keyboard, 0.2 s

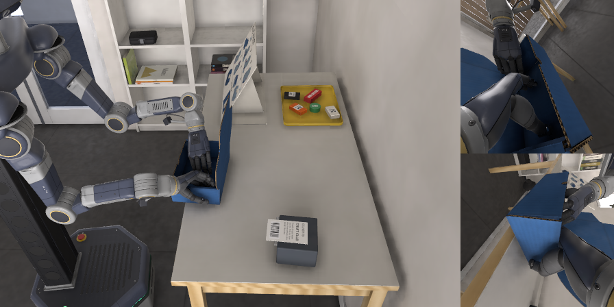R -120 942 888, 73 67 -11, 14 0 99, 26, tips 16 30 124, 22 73 125, 4 69 125, -13 65 122, -27 67 109. L -145 953 1044, 22 97 -3, 6 2 100, 96, tips 15 12 122, 21 -103 125, 4 -107 125, -13 -107 122, -28 -104 102. Base. Camera 1768, -3 65 76, 100 5 0

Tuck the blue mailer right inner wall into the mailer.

R> r1 x1 L> x9
